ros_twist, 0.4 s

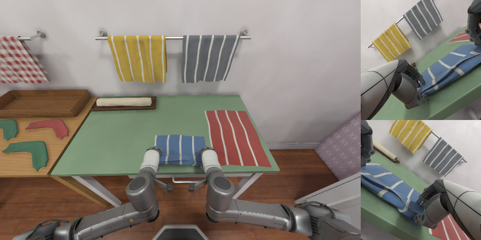R 452 -108 828, 42 0 -91, 91 -1 42, 26, tips 15 29 134, 25 72 135, 6 72 135, -12 70 131. L 452 105 827, 43 0 -91, -91 1 -42, 27, tips 15 -29 134, 25 -72 135, 6 -72 135, -11 -72 132. Base. Head 0 46. Camera 134 0 1427, 70 0 -72, 0 -100 0

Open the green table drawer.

right_twist: {linear: {x: -0.008, y: 0.000, z: 0.001}, angular: {x: 0.00, y: 0.00, z: 0.00}}
right_gripper: {position: 0.028}
right_thumb: {thumb_x: 0.000, thumb_y: 0.000, thumb_z: 0.000}
right_index: {index_x: 0.000, index_y: 0.000, index_z: 0.000}
right_middle: {middle_x: 0.000, middle_y: 0.000, middle_z: 0.000}
right_ring: {ring_x: 0.000, ring_y: 0.002, ring_z: 0.000}
left_twist: {linear: {x: -0.005, y: 0.000, z: 0.001}, angular: {x: 0.00, y: 0.00, z: 0.00}}
left_gripper: {position: 0.027}
left_thumb: {thumb_x: 0.000, thumb_y: 0.000, thumb_z: 0.000}
left_index: {index_x: 0.000, index_y: 0.000, index_z: 0.000}
left_middle: {middle_x: 0.000, middle_y: 0.000, middle_z: 0.000}
left_ring: {ring_x: 0.000, ring_y: 0.000, ring_z: 0.000}
cmd_vel: {linear: {x: 0.000, y: 0.000}, angular: {z: 0.000}}
head: {pan: 0.00, tilt: 0.00}
